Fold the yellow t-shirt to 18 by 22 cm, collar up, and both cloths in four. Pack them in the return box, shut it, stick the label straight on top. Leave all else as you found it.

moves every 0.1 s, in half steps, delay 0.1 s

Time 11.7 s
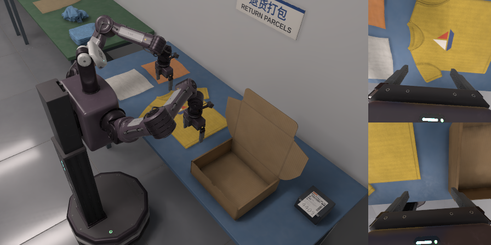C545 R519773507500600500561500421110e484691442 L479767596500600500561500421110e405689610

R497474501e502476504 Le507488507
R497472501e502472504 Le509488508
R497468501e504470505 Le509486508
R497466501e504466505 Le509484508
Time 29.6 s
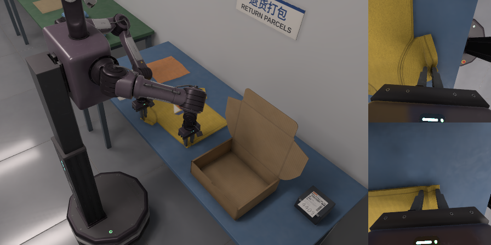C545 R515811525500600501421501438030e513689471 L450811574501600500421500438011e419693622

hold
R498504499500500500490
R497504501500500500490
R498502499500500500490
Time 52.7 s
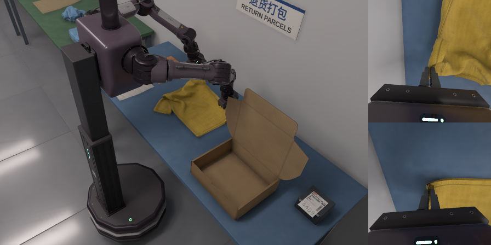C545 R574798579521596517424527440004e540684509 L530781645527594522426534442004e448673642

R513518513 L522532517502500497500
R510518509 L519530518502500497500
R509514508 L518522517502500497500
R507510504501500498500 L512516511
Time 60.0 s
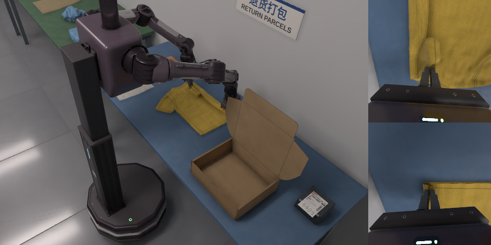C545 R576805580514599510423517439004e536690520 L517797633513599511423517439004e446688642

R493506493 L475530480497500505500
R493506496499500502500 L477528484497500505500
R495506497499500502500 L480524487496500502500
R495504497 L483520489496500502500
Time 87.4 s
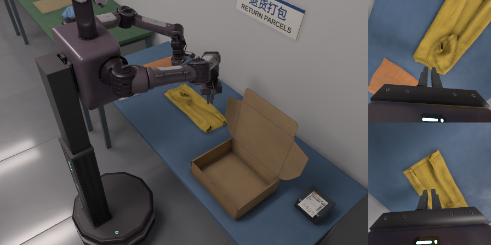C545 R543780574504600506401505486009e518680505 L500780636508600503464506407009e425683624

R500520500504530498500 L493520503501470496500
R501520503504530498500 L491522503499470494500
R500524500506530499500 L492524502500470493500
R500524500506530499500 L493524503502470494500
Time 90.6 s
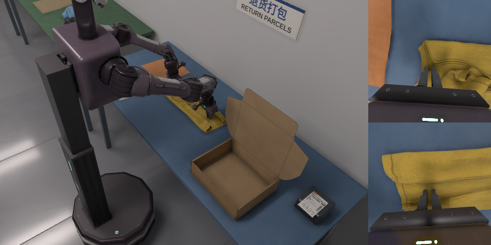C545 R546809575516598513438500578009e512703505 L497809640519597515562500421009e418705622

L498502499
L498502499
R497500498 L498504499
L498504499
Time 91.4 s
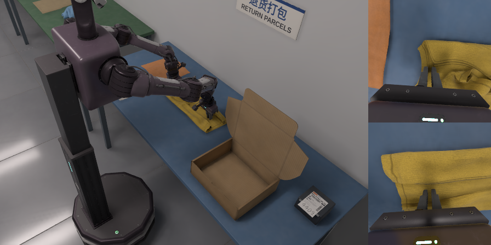C545 R546809575516598513438500578009e512704506 L497811640519597515562500421009e419706621

hold
R498498499
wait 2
R498500499
R498504499
R498504499
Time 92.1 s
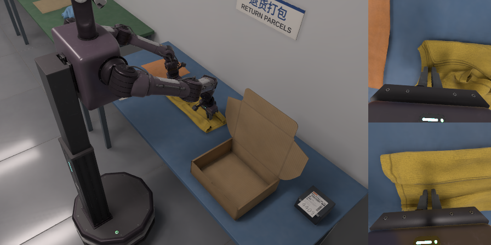C545 R546810575516598513438500578009e511704506 L497811640519597515562500421009e419706621

hold
hold
hold
R493502496500502500500 L498506499500502500500
R488502489502506501500 L500506500502504501500
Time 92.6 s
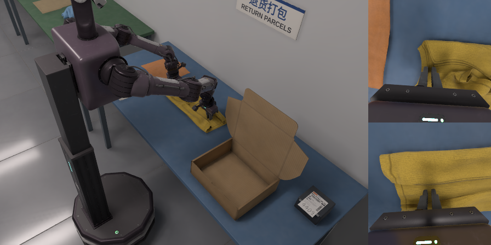C545 R546810575516598513438500578009e511704507 L497811640519597515562500421009e419706621

R480504484501510503500 L503504502503510502500
R470506477499516504500 L506504502503514502500
R461508471501520506500 L508504503503518502500
R455510467501522506500 L509504501504522505500
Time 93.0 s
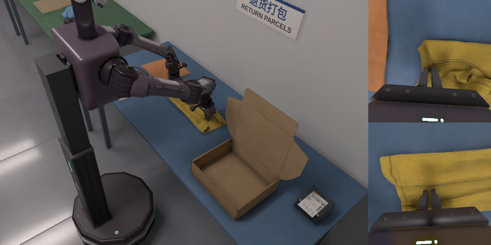C545 R543810573516598512444499583009e513705502 L499811640519597515556502417009e421706620

R450512464501524506500 L512502501504524505500
R448512463502526508500 L513502499505524503500
R447514464502526508500 L516502498505524503500
R446516466500524507500 L518502495505526503500
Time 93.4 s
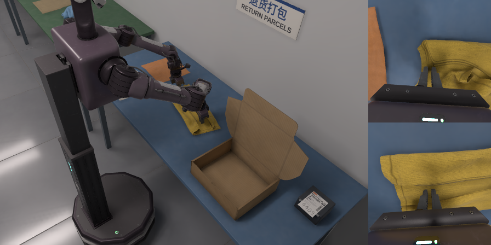C545 R533810567515598512460495591009e515706493 L501811641518597514541506409008e426705616

R445516467500524507500 L517502492505526503500
R444516469500526507500 L516504491507524504500
R441514470499526509500 L518504488506524506500
R441514470499526509500 L516504484504524505500
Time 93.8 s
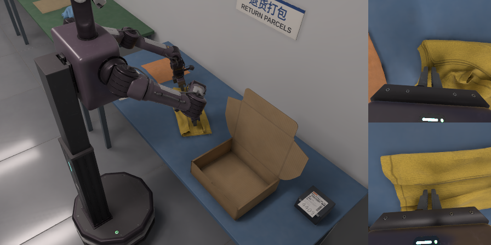C545 R523810561513599510478493597009e514709487 L506810640518597515523510403008e431705610

R443514474500526507500 L515504481505526503500
R442514475498524506500 L515504481505526503500
R441514477498524506500 L516504477505526503500
R442512478501526506500 L515504474504524505500
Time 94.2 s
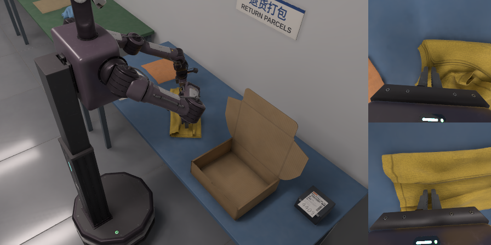C545 R511810557510599508497493600008e513712483 L510810638518597514504514401008e439707597

R441512480501526506500 L513504473504524505500
R442512482498526506500 L511504469504526505500
R441510484498526506500 L509504470502524504500
R441510487499526504500 L503504478502516501500
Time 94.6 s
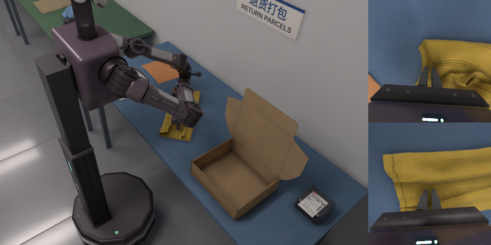C545 R500811553508599506517492598008e511716481 L515810633517597514485517403008e441708592

R455508489499520504500
R476508493
hold
hold
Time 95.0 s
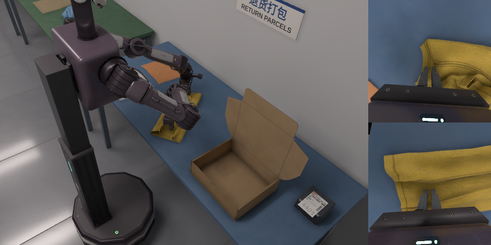C545 R492811552506600505530493595009e509719480 L516810631518597514478518404008e441707591

hold
R495508497 L492504494
R489508495500504500500 L492504490500502500500
R480506491500506500500 L494504484502506501500
R469506489499510502500 L497506476503512502500
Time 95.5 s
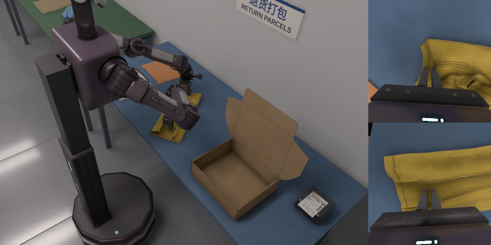C545 R491811552506600505532493594008e509719480 L516810630518597514477518404008e442707591

R463506487499514502500 L498506467503516502500
R456506487499518502500 L498506460503520502500
R450506488498522503500 L499506458503522502500
R449506490498522503500 L500508457505524503500
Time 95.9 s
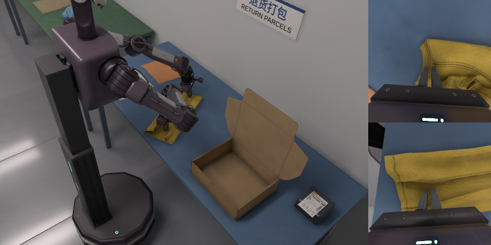C545 R483811549506600504543494590008e507722480 L518810624518597515464521409008e443705592

R450506492498522503500 L500508457506524502500
R451506494498522503500 L500508454506524502500
R453506497498522503500 L500510457505524503500
R457504500499522502500 L503510456503524502500
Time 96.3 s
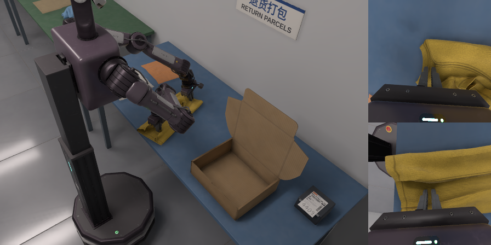C545 R472811548503600502557496582008e503726482 L520810616519597517448525418008e444701593

R457504503499522502500 L503510453503524502500
R459504504498522503500 L501510455505524503500
R462504506499522504500 L503510456505524503500
R467504506501520503500 L501512460503520502500
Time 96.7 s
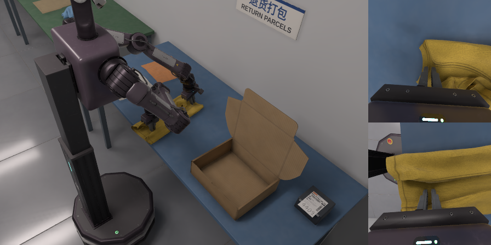C545 R464811549502600501570498571009e499730485 L522810608520596517434527430008e445700590

R472504505499516502500 L499512463503518502500
R479504505499512502500 L497510469502516501500
R484504506499510502500 L494510477501510503500
L493512488501506503500
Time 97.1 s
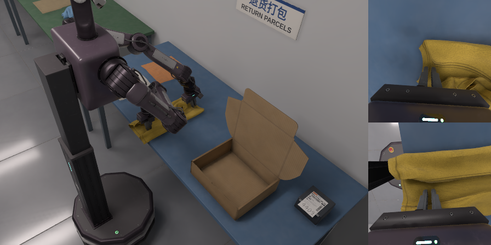C545 R459811551501600500577499563009e496732487 L523810602522596517426528439008e446699587

L492512490
R497504498
hold
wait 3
R498494499499500502531 L490502493499500502525
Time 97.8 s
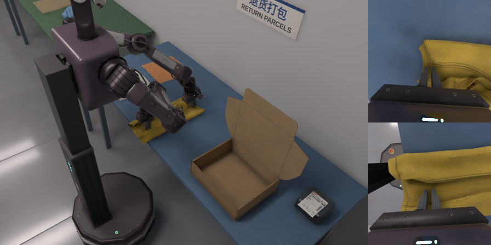C545 R458811551500600500578500562009e495732488 L524810601522596517425528440008e447699587

R498482499e512488511 L488490492498500503500
R499468502e524476518 L489474498497500505500
R500456500e537458527 L489458498494500506500e498478521
R501454498e545444533 L486460495494500506500e497484519
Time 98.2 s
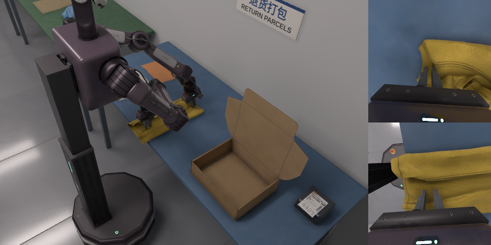C545 R458807551500600500578500562024e498730490 L523808600519597516424525440015e447696589

R504456498e542442531 L483470496496500507500e498488513
R511456498e538448523 L483476493496500507500e499492509
R519458493e535450512 L481478492494500508500e498494506
R526460491e533450501 L478480490494500508500e498494511
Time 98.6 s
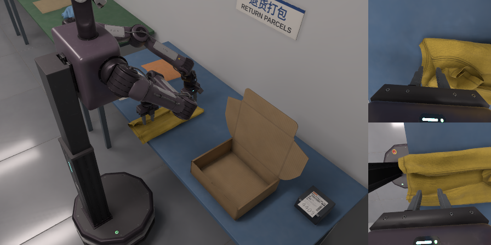C545 R460797551500600500578500562040e507718496 L520801599515598512423519439033e446692594

R533462491e532448495 L475482490496500507500
R538464490e534442489 L475486488494500506500
R544466489e534436485 L473486489494500506500
R551470486e533430479 L470486487494500508500
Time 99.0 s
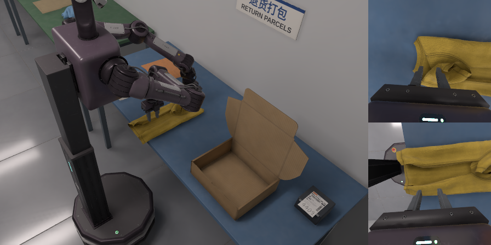C545 R468789549500600500578500562040e514706495 L516797597510599507422512438033e445688598

R558472486e532430471 L468488486494500508500
R564474483e527430467 L468490483494500506500
R566478482e522434464 L466492482496500507500
R564484483e514452461 L465496484496500507500
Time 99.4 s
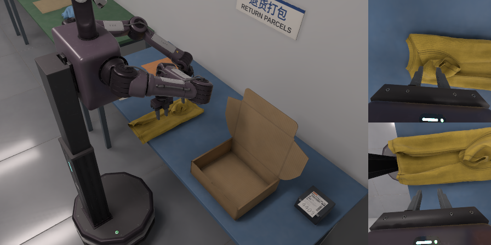C545 R481782545500600500578500562040e521690489 L510795594504600503422505438033e443686603

R559488484 L468496486495500504500
R545492487 L475498490497500505500
R530496491 L483498493498500503500
R515498496 L489498495
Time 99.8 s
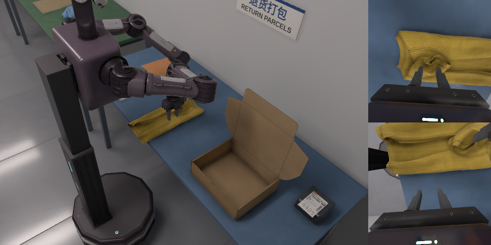C545 R494780542499600500578501562040e523683481 L504794591500600500422500438033e442685606

hold
hold
hold
hold
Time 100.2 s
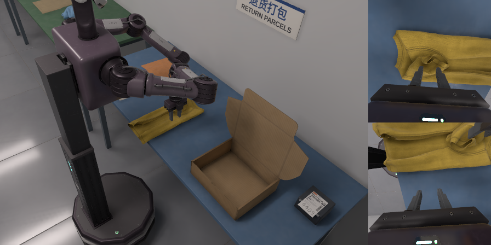C545 R496780541500600500578501562040e523683479 L503794590500600500422499438033e441684606

hold
R496502502
hold
hold
hold
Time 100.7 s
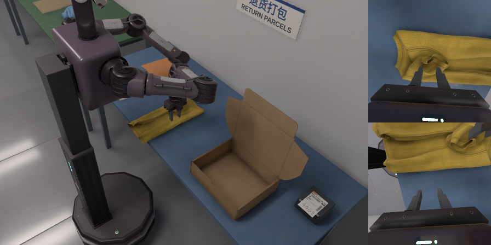C545 R496780542500600500578501562040e523683480 L503794590500600500422499438033e441684606

L496504499
L496512499
L496520502
L494524501
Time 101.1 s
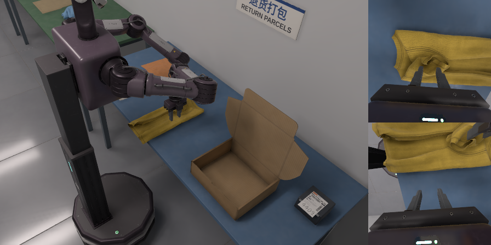C545 R496780542500600500578501562040e523683480 L503796590500600500421499438033e442685606

L494530501
L494534501
L496532499
L497526501
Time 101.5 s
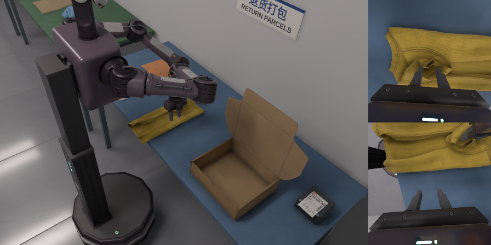C545 R496780542500600500578501562040e523683480 L502803590499600500422499438033e442690604

L494520501
L494512501
L497506501
hold
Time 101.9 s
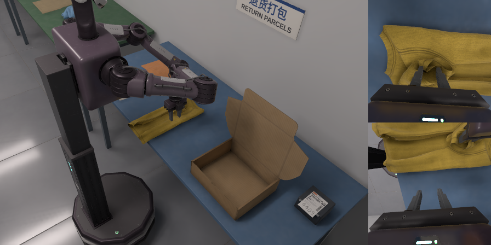C545 R496780542500600500578501562040e523683480 L502807591500600500422499438033e442694602

L496498499
hold
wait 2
L496502499
hold
